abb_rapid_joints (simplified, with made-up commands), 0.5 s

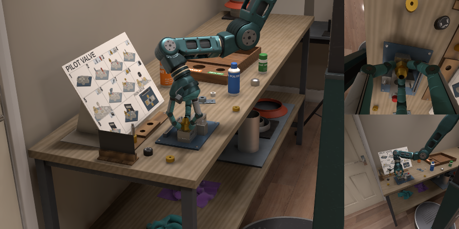R joints -42 23 72 38 -110 72, 334 310 916, 0 0 -100, 93 -37 0, 29, tips 0 -23 152, 20 11 153, -20 11 153. Torso joints 829. Base. Camera -198 1774 1636, 34 -85 -40, -94 -35 -3
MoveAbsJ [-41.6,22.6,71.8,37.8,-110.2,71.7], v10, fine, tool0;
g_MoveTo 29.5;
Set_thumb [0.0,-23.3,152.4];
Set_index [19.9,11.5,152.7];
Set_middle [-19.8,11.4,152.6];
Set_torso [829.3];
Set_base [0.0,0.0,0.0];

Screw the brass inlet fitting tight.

MoveAbsJ [-42.0,10.3,90.3,34.0,-79.5,120.5], v150, fine, tool0;
g_MoveTo 12.9;
Set_thumb [0.0,-9.6,145.9];
Set_index [1.3,1.2,142.4];
Set_middle [-1.9,0.9,143.1];
Set_base [0.1,0.0,0.0];
